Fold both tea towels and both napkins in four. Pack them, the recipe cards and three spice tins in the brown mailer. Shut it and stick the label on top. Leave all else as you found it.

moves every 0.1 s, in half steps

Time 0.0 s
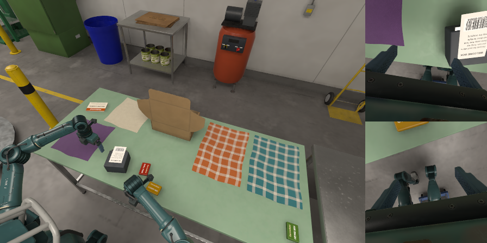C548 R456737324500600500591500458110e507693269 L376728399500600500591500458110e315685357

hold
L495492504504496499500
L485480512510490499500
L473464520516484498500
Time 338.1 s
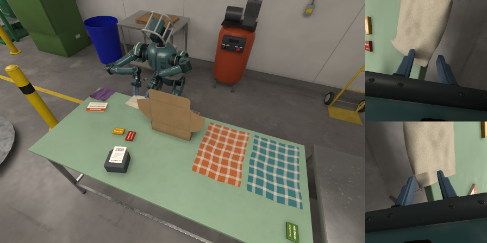C548 R403760558495569428475429434044e338737626 L430759548456569443525571566044e512682550

R515494537502500499500e509524501 L515496537502500499500
R512484540508498497500e508514499 L518484538508500497500
R502472529513500495500e500490494 L517472524513500493500
R490452520519500493500 L522452507518500491500
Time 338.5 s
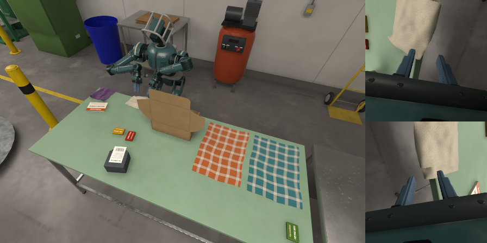C548 R405756565497574433473435429044e339738626 L434755555458574448527565570044e514679552

R482434515521500495500 L526436495520500491500
R476430511523502494500 L526430489522498490500
R474436505523502494500 L523436486521498488500
R471440495524502496500 L519440476521498486500
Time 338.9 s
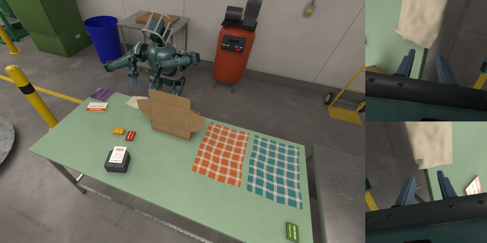C548 R400742567500584446470448420044e337729623 L439741552464584459531552580044e527671559

R469444490524502496500 L517444471521498486500
R464444483524502496500e495440491 L515446463523498486500e517492513
R460446478524502496500e491426499 L513448457521498486500
R459450474521502495500e492424503 L509452454519498489500
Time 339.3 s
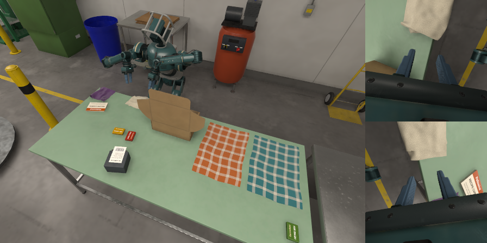C548 R392730563502592461467464412044e336718621 L442729544472592472534536587044e531669562

R463458473520502495500e496432506 L507460455518498490500e498506494
R468468475516502497500e499442504 L506470462514498491500e487504494
R476476481510502499500e499456504 L505476471510498492500
R488490489506502498500e501478502 L503490484
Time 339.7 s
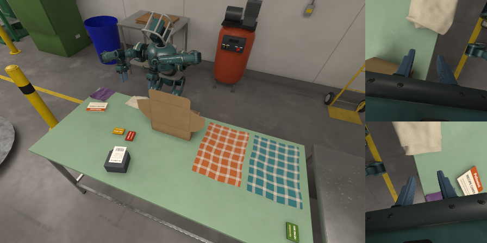C548 R386724559504596471466474410044e336706622 L443723537478596481534526590044e529669561

hold
R500500500500500500500 L500500500
hold
hold
B500501500
